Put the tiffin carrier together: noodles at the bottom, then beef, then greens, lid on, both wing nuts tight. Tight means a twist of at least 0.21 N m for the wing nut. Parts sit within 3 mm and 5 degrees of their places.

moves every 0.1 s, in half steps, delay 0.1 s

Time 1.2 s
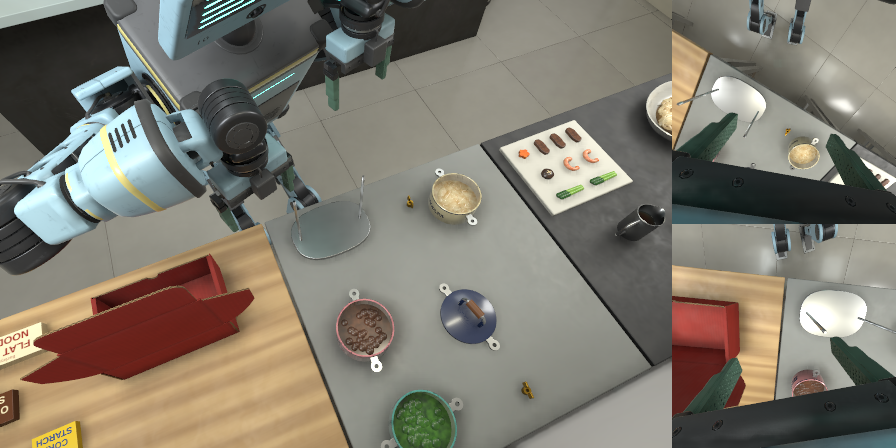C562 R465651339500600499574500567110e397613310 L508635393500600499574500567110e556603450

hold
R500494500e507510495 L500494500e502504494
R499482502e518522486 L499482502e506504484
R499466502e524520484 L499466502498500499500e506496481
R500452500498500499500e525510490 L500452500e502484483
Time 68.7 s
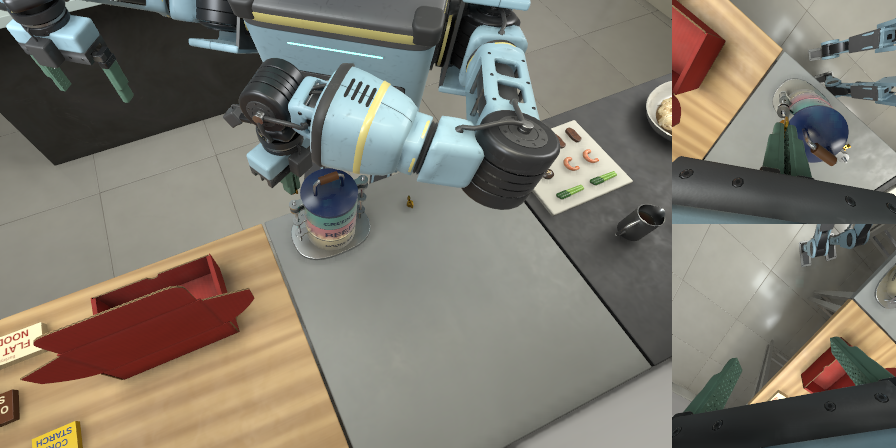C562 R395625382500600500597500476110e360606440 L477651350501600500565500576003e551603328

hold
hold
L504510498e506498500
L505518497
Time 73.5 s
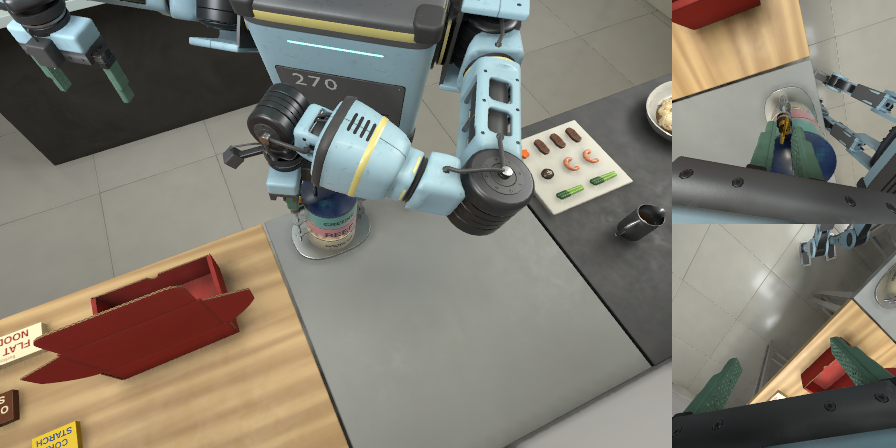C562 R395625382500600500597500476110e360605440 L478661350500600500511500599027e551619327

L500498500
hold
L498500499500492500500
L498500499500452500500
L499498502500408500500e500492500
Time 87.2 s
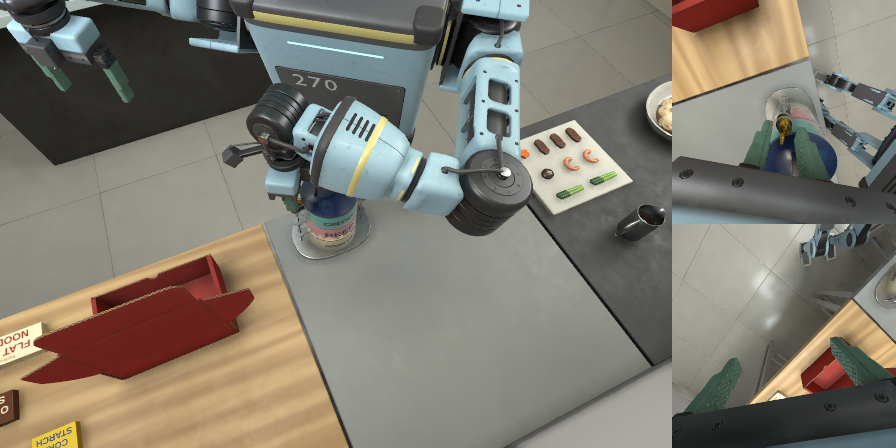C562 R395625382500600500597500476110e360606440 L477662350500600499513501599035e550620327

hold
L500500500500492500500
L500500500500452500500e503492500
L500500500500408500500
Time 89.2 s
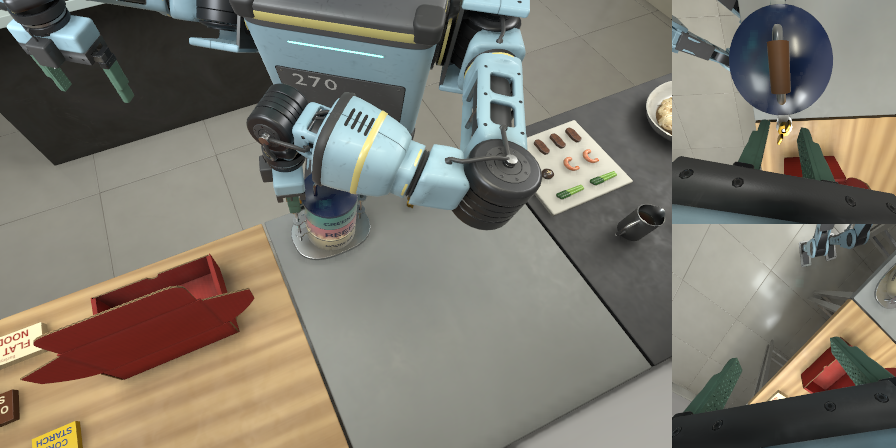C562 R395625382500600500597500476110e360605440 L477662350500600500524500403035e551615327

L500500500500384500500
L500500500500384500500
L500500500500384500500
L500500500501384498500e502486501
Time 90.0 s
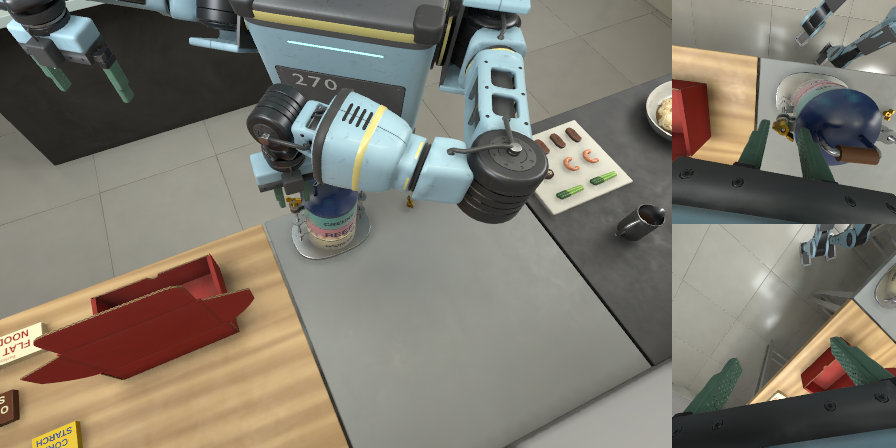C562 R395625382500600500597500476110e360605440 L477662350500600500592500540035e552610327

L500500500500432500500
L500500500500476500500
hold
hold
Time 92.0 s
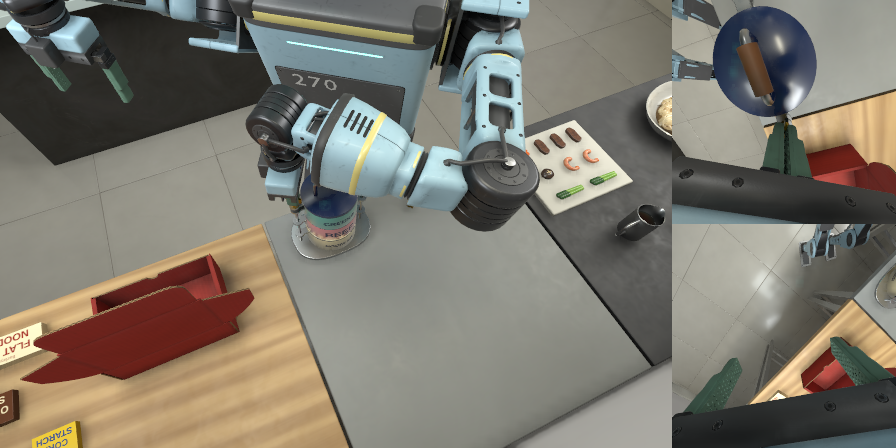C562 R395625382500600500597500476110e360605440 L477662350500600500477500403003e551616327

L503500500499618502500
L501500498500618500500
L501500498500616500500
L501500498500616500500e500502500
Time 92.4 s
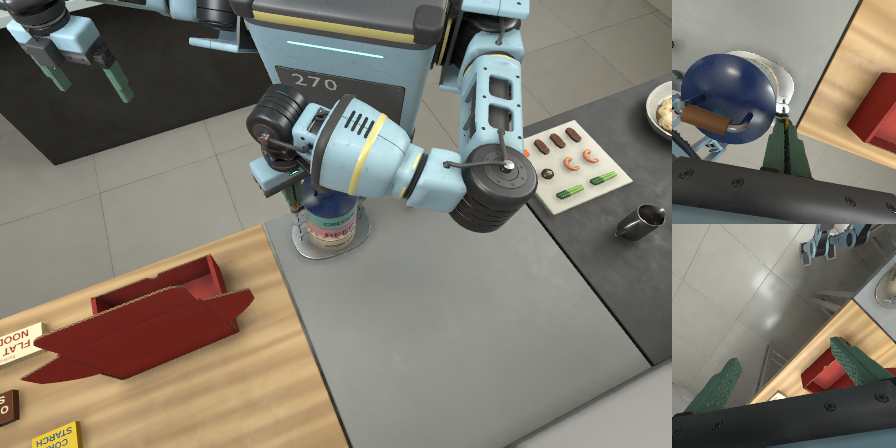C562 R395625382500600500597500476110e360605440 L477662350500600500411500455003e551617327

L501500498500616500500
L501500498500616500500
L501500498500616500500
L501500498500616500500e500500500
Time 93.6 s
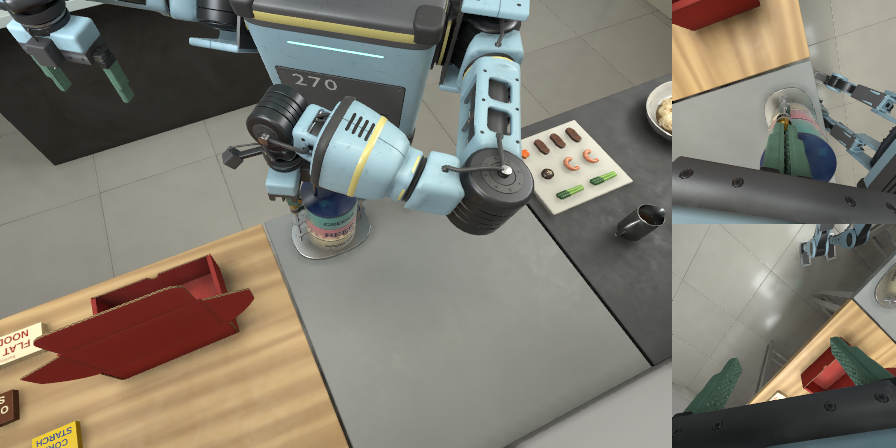C562 R395625382500600500597500476110e360605440 L477662350500600500512500599003e550619327

L500500500500500500527
hold
hold
hold
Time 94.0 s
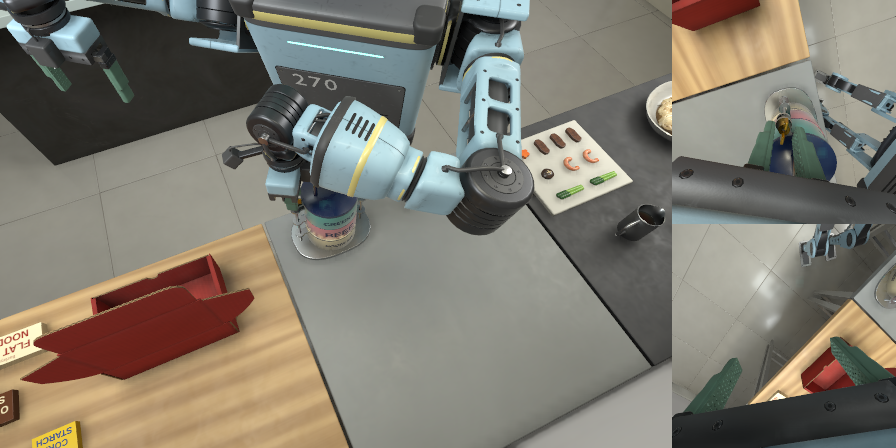C562 R395625382500600500597500476110e360605440 L477662350500600500512500599030e551619327

L500496500
L500480500
L500462500
L500448500
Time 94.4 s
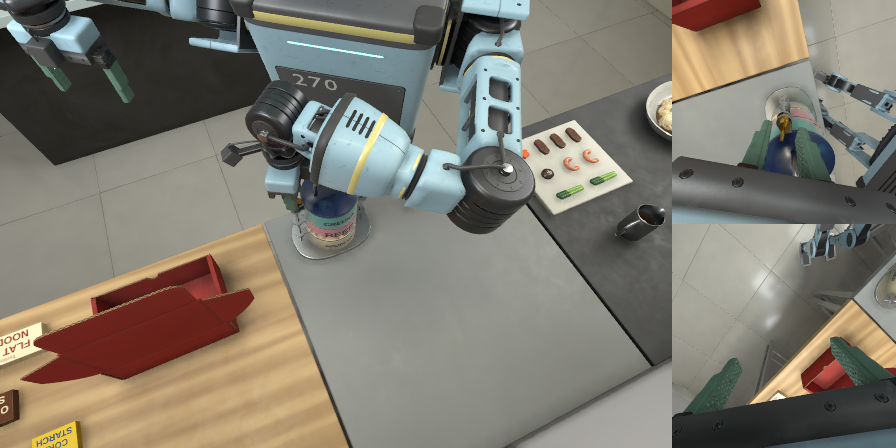C562 R395625382500600500597500476110e360605440 L477659350500600500512500599030e550618327

L500442500
L500452500e500464503
L501468498e503466503
L501484498e504480501
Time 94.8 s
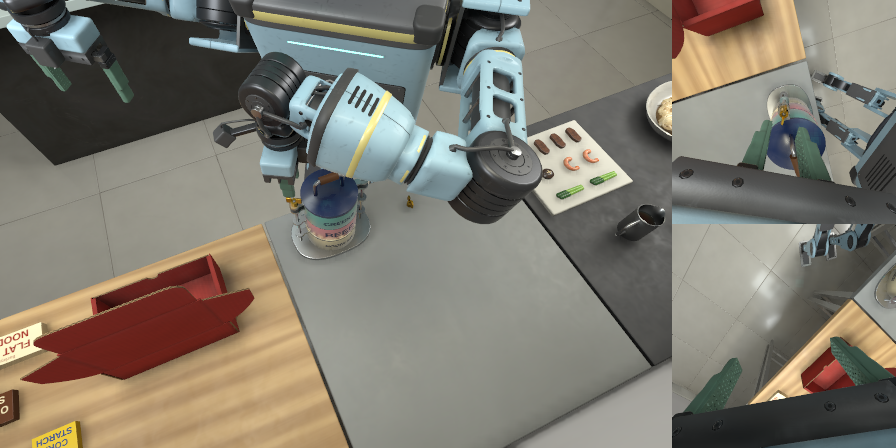C562 R395625382500600500597500476110e360605440 L477648350500600500512500599030e550611327

hold
hold
hold
B496500501
B484499505
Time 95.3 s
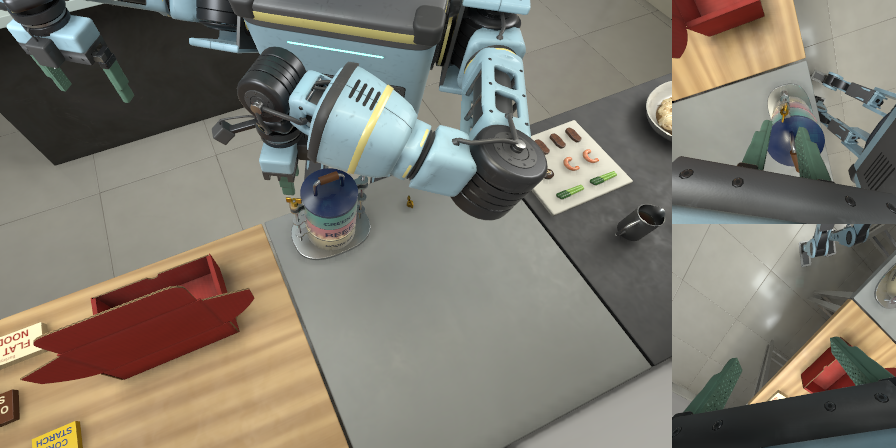C562 R395625382500600500597500476110e360606440 L477647350500600500512500599030e550609327

B468499511
B455498515
B450498516
B453498514
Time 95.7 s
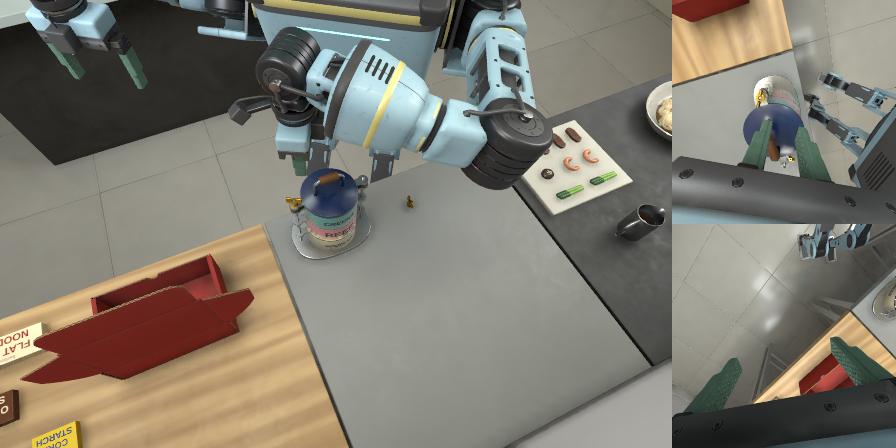C562 R400625392500600500598500479110e362605448 L483647363500600500508500600030e555609340

B464499511
B481499506
hold
hold
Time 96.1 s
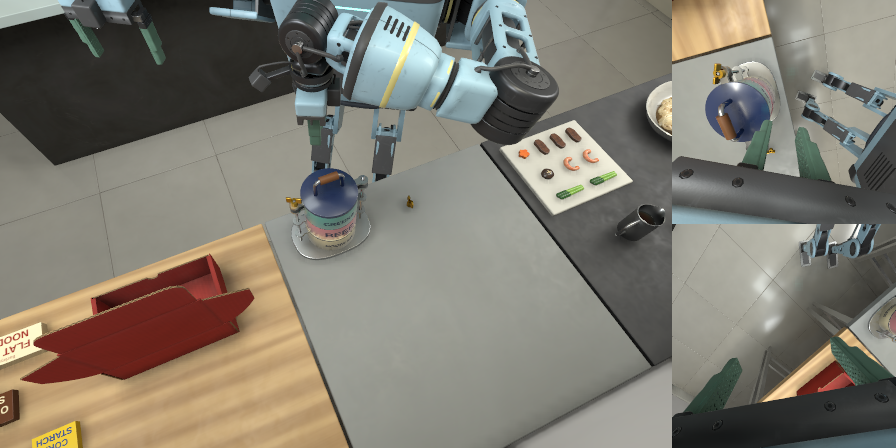C562 R404625404500600499598500482110e365606459 L488647377500600499506501600030e562609358

hold
hold
hold
hold
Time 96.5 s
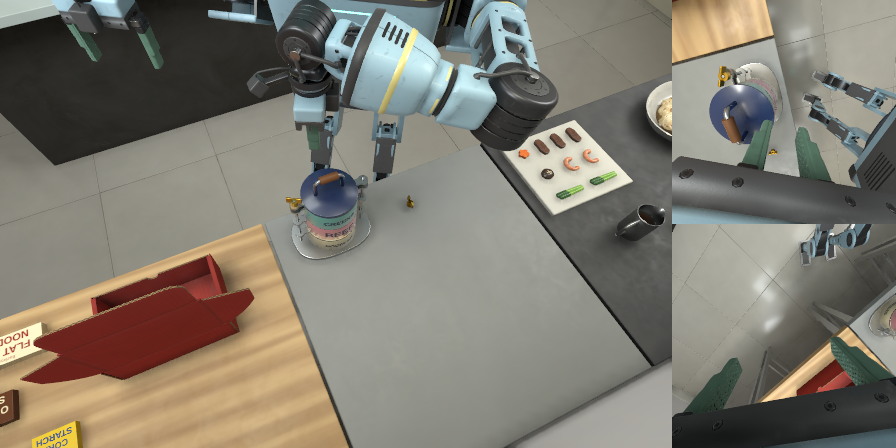C562 R403625402500600500598500482110e365606458 L488647375500600500506500600030e561609357

L498500499
hold
hold
L504500501500496500500
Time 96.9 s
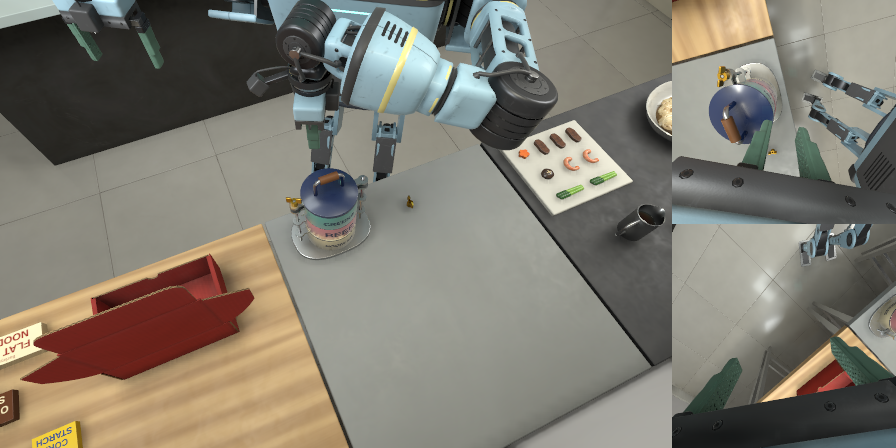C562 R403625402500600500598500482110e365606458 L487647375500600500506500600030e561609357

L531502501500474500500
L562508499500450500500
L584532499500426500500
L591558502500410500503
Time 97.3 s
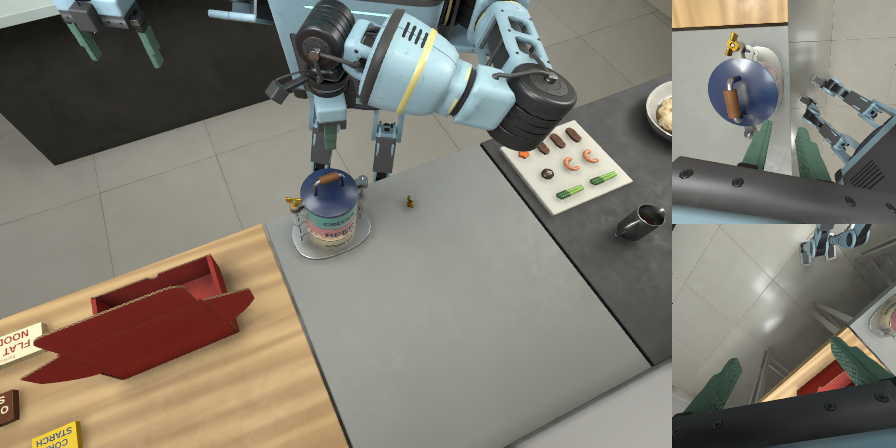C562 R403625402500600500598500482110e365606458 L496648375500600499480501598030e568609357

L589578501500404500500e598534506
L585586500500402500500e597538513
L584590502501402498500e592544519
L584588502501400498500
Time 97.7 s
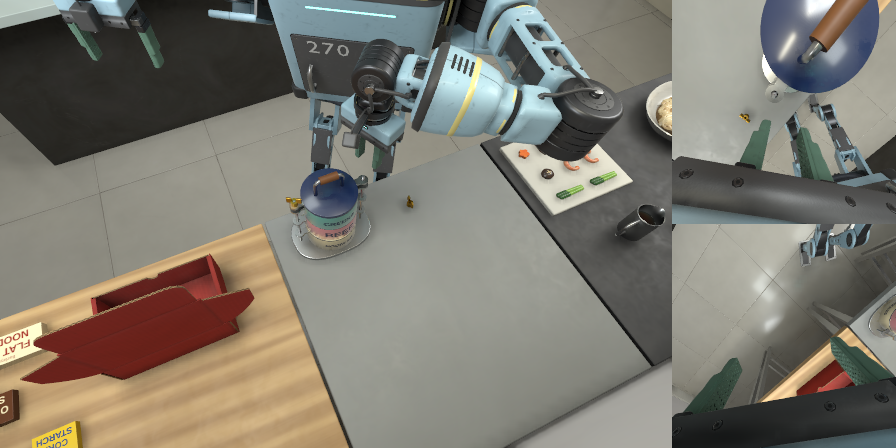C562 R403625402500600499598500482110e365606458 L516666375500600499420500560033e589617358

L587584501500402500500
L589578501500404500500
L579568500500420500500
L564558500500440500500
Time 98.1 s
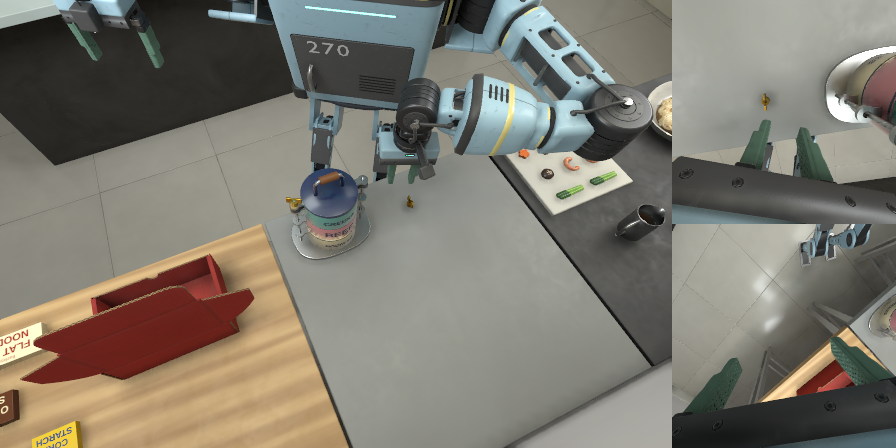C562 R403625402500600500598500482110e365606458 L535684375500600500400500492033e610627366

L537550500501466498500
L513542501501488498500
L500524500
hold
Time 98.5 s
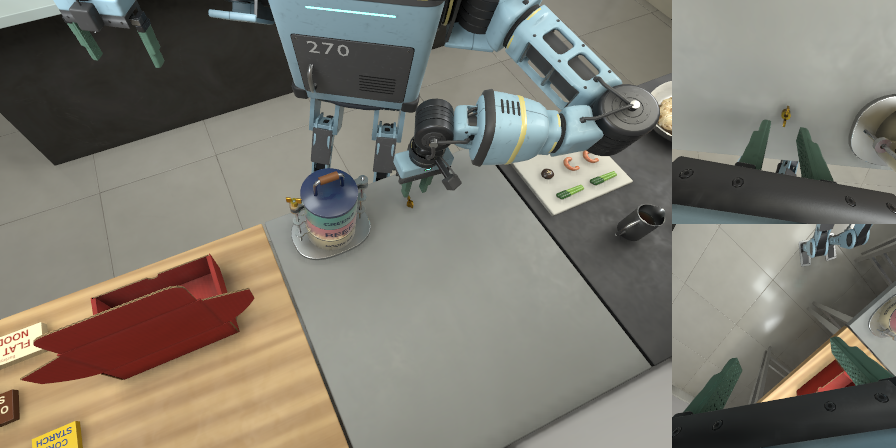C562 R403625402500600500598500482110e365606458 L542694375500600500404500471033e619633373

L498500499
hold
L500500500
hold
L500508497500500500486
L498522496
L498530496500500500486
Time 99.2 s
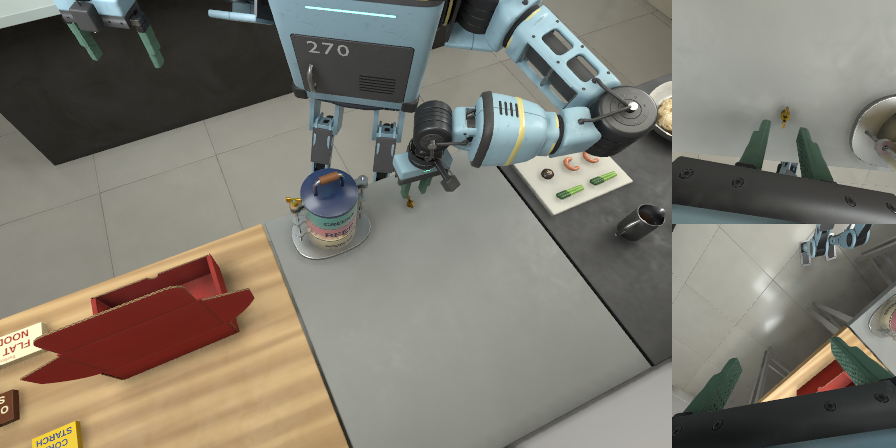C562 R403625402500600500598500482110e365606458 L541695375500600500404500471030e619634372

L500528497
L500524500
L500520500e499504502
L500516500
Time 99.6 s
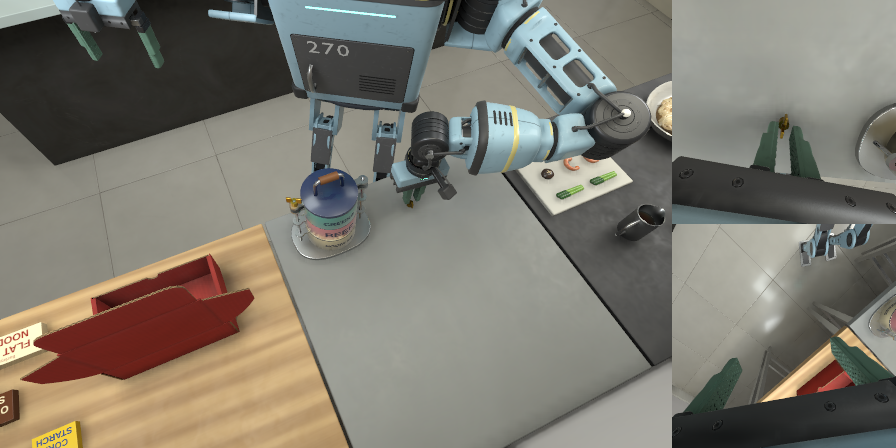C562 R403625402500600500598500482110e365606458 L541701374500600500404500471016e618637373

hold
L500502500500498500484
hold
hold
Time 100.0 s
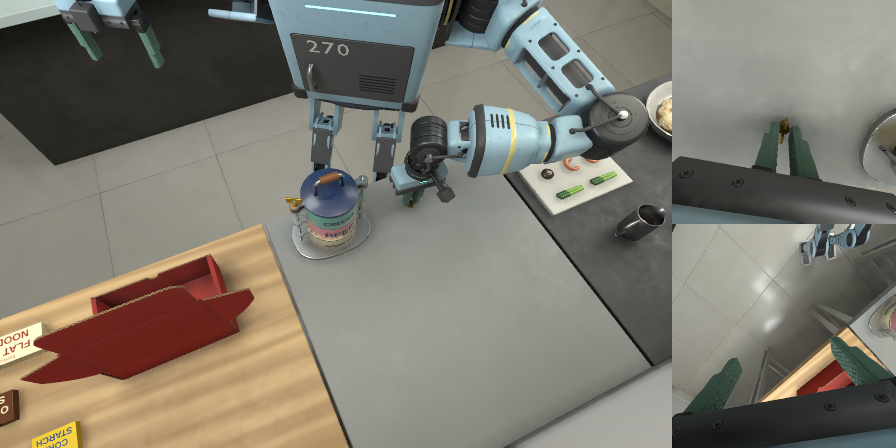C562 R403625402500600500598500482110e365605458 L541703374500600500404500471006e618637373

hold
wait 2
L500484500
L500456500500498500500
L494438498500476500500
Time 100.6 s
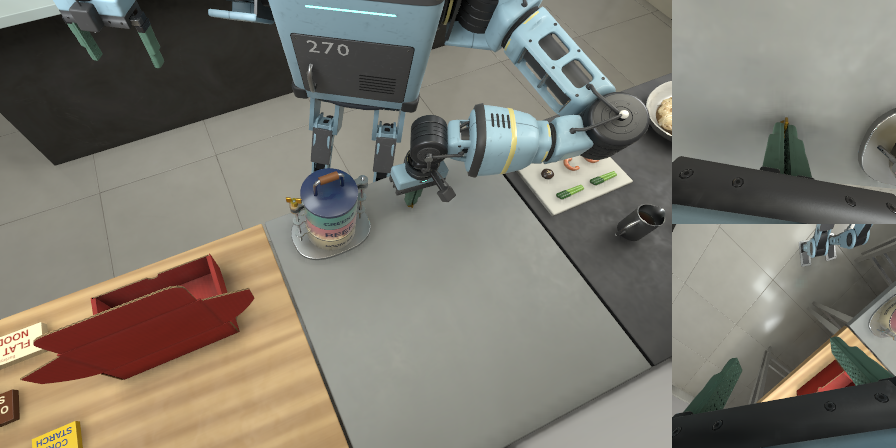C562 R403625402500600500598500482110e365605458 L541702374500600500404500470003e618637373

L484438494500440500500
L477446493500414500500e477480480
L474454490501404498500
L474460490501400498500
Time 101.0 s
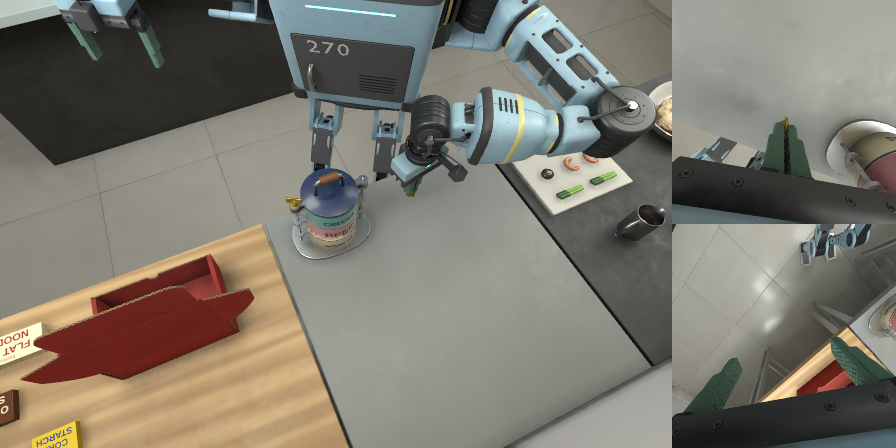C562 R403625402500600500598500482110e365605458 L538689373500600499423499436003e616632370

L473462492500400500500
L474462490500398500500
L474460490500398500500e470482482
L472462489500400500500e470478482
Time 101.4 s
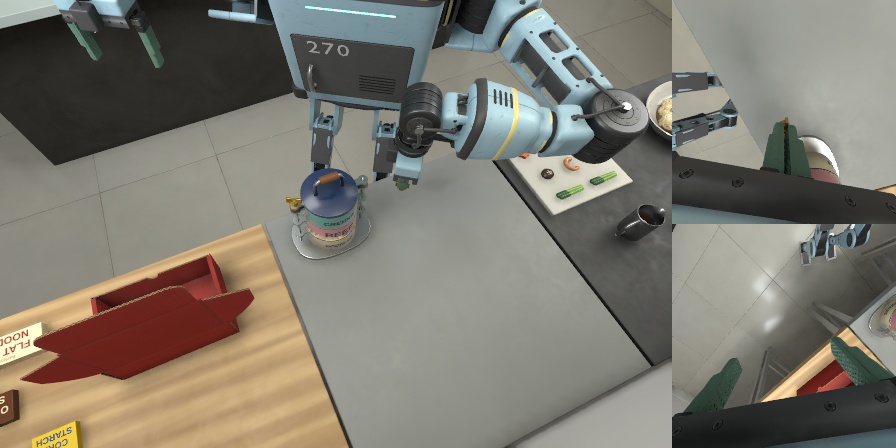C562 R403625402500600500598500482110e365606458 L532680371500600500488500401003e610630366

L472462489500400500500e471480485
L474460490500398500500
L473462492500400500500
L474462490500398500500
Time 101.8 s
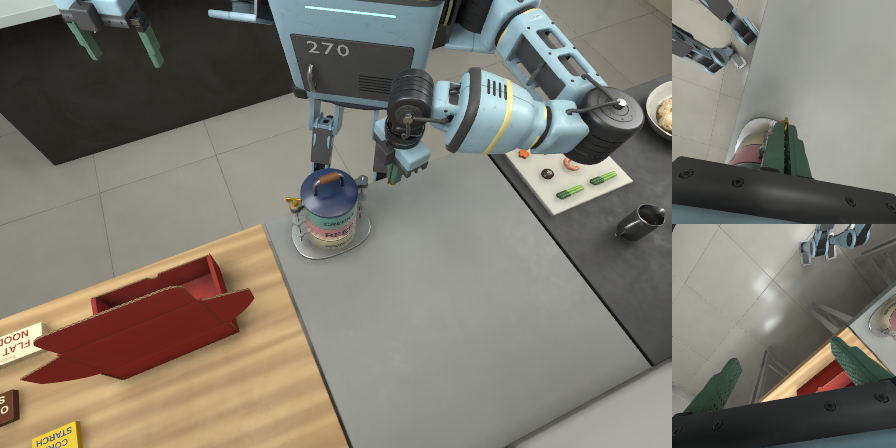C562 R403625402500600499598500482110e365605458 L526671369500600500559500419003e604625363

L474462490500400500500
L474462490500400500500e472470489
L473462492500400500500
L473460492500398500500
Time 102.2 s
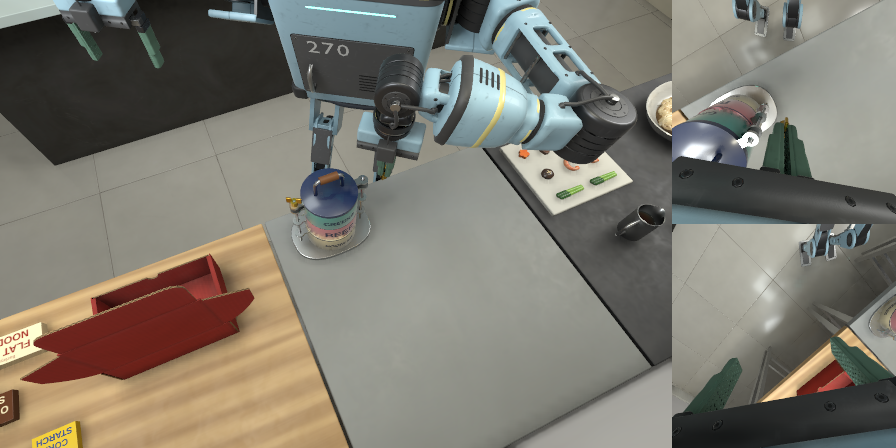C562 R403625402500600500598500482110e365606458 L521663367500600500598500482003e597621360

L474460490500398500500
L474462490500398500500
L474462490500400500500e477452499
L475472492500414500500e485442502
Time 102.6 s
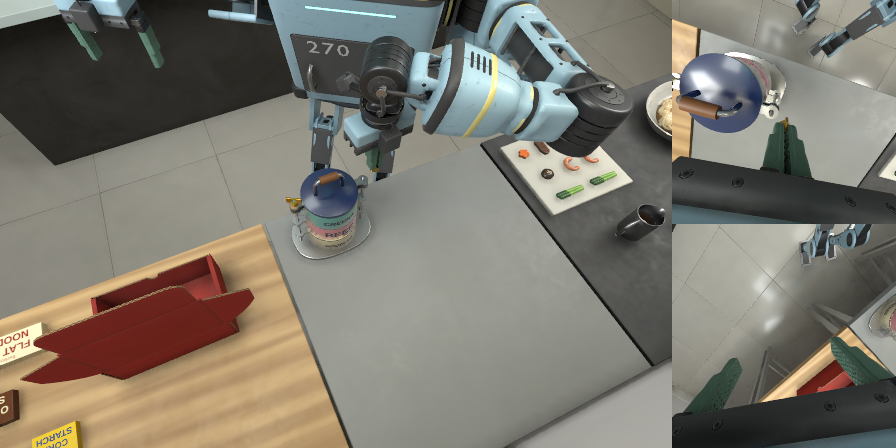C562 R403625402500600500598500482110e365606458 L515654365500600500584500555003e591614359

L484492494500438500500e490464502
L491508498500464500500
L496506499499484502500
hold
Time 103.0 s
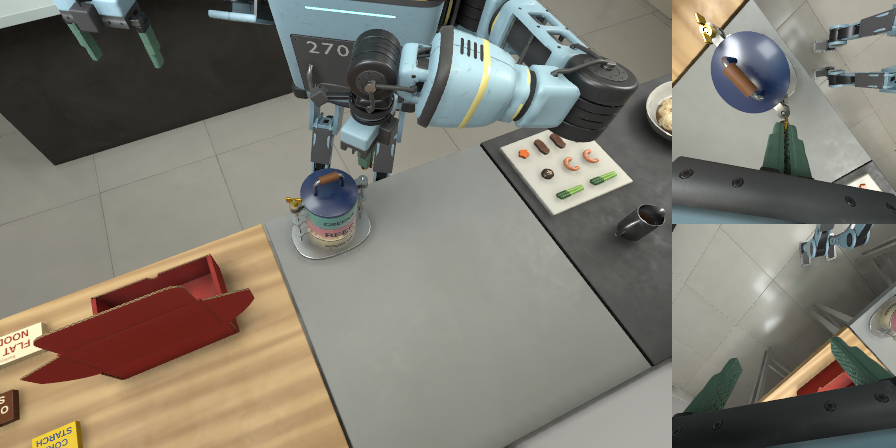C562 R403625402500600500598500482110e365606458 L511651364500600500548500588003e588607359

L501500498500500500500
hold
L500500500
L502506501
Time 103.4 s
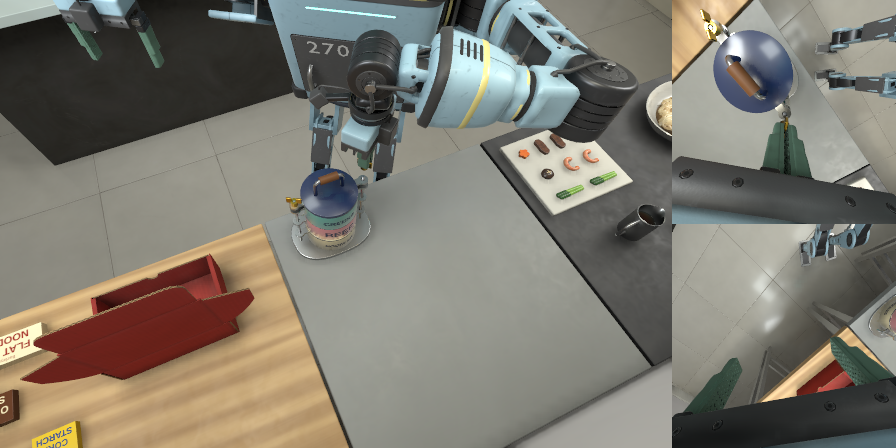C562 R403625402500600500598500482110e365606458 L511651364500600500546501589003e588607359

L502514504501500498500
L503520503
L500522500
L500522500
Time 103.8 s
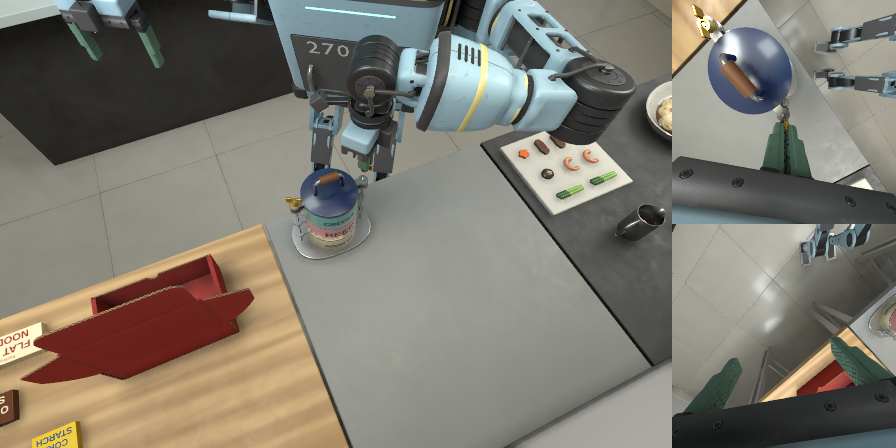C562 R403625402500600500598500482110e365606458 L511654364501600500546500589003e588608359

L499520502
L500516500
L500514500
L500512500
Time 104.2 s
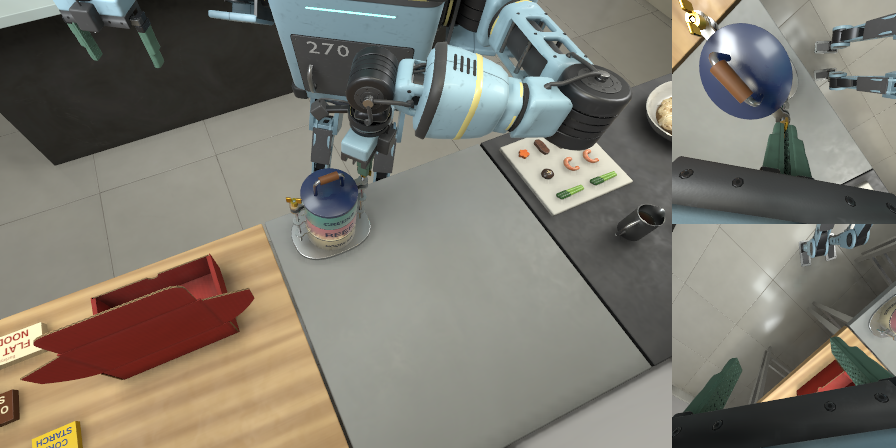C562 R403625402500600500598500482110e365606458 L511658364501600500546500589003e588610358

L500512500
L500510500
hold
L502504501
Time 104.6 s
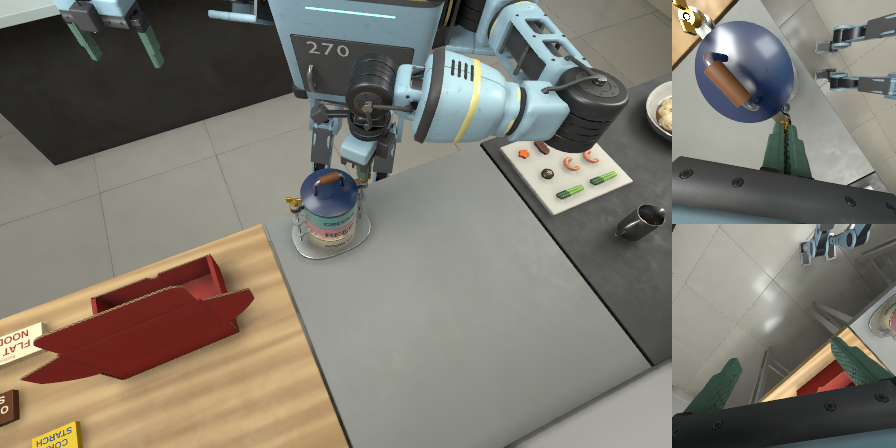C562 R403625402500600500598500482110e365606458 L511660364500600500546500589003e588612358

hold
hold
L502504501502550501500
L502504501502598501500
L502504501502616501500e500508500
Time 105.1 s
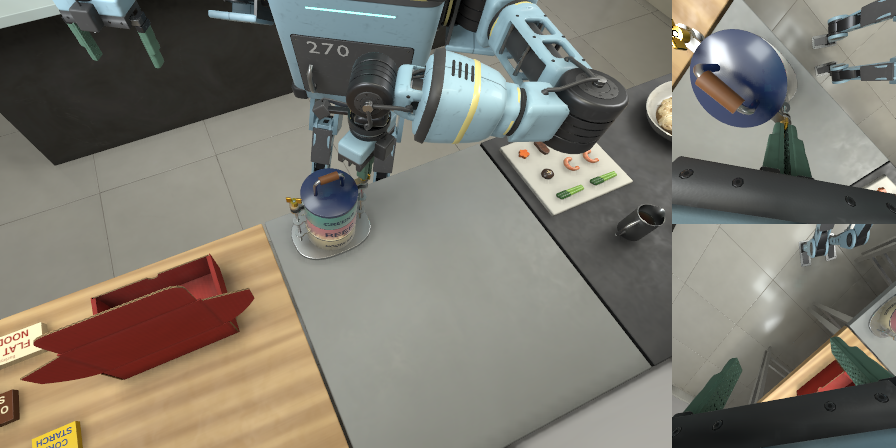C562 R403625402500600500598500482110e365606458 L511660364500600500567500575003e588612358

L502504501503618500500
L502504501503618500500
L502504501502618501500
L503504503502618501500e502508501
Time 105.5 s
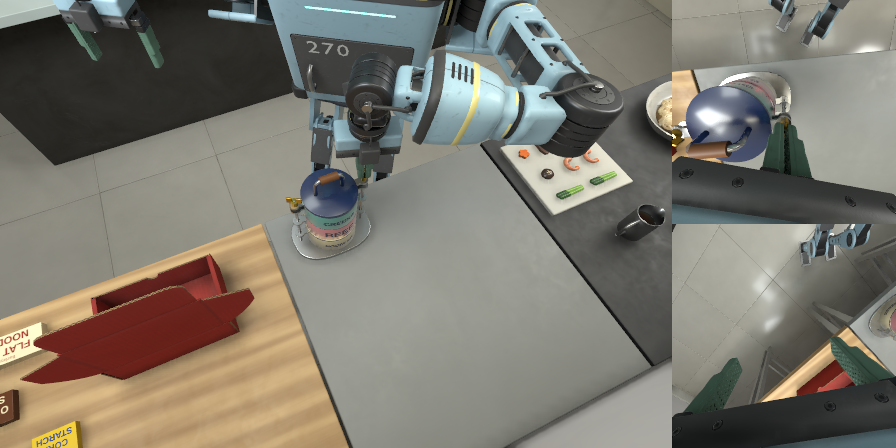C562 R403625402500600500598500482110e365606458 L511661364500600500600500498003e588614358

L504504501503618500500
L504504501501620498500
L504504501500620500500
L504504501500618500500
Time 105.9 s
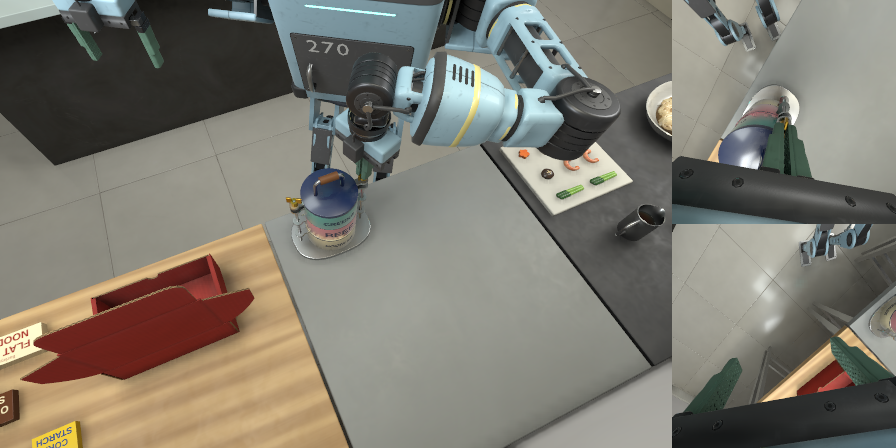C562 R403625402500600500598500482110e365605458 L511661364500600500562500421003e588616358

L504504501500618500500e498504499
L504504501500618500500
L503504500500618500500
L503504500502618501500
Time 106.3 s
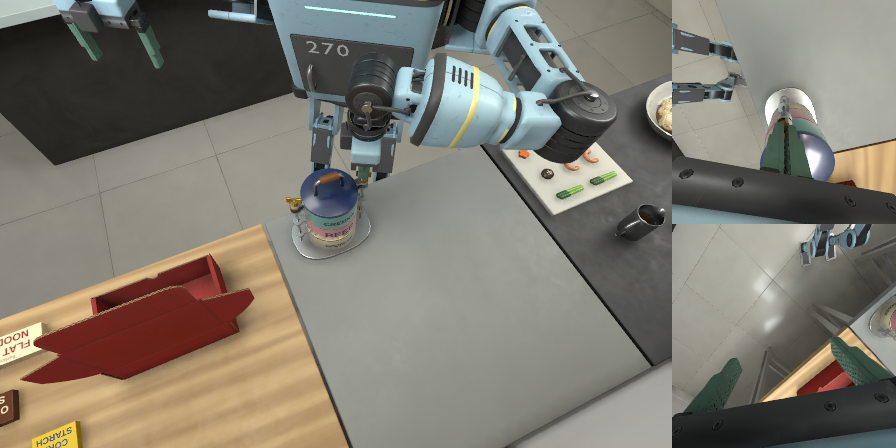C562 R403625402500600500598500482110e365606458 L511661364500600500479500402003e587618358

L503504500502618501500e502504501
L504504498500618500500
L504504498500618500500
L504504498502618501500
